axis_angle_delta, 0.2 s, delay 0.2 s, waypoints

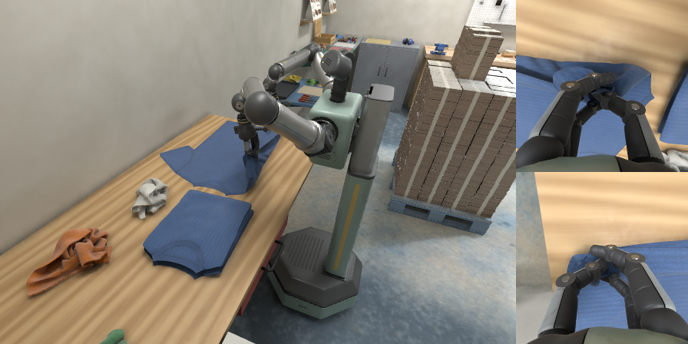R 364 -202 929, -32 6 -94, -5 100 8, 0, tips 0 1 140, 23 -7 140, 0 17 149, -23 -2 142. L 340 239 987, -19 -7 -98, -11 99 -5, 0, tips 0 -5 139, 23 8 140, 0 -19 150, -23 6 141. Base. Camera -97 1263 1635, 31 -77 -55, -92 -39 3

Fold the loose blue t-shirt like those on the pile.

right position: 2.0 0.3 -0.5; rotation: 0.03 1.00 0.05 9.7; thumb: 0.0 1.8 -1.2; index: 0.0 0.1 0.0; middle: 0.0 -2.5 -1.0; ring: 0.0 -0.5 -0.3
left position: 4.1 0.6 -1.0; rotation: -0.03 1.00 0.00 4.1; gripper: 0.1; thumb: 0.0 -1.5 -1.1; index: 0.0 0.2 -0.1; middle: 0.0 3.1 -1.3; ring: 0.0 0.3 -0.2
base: 0.0 0.0 0.0
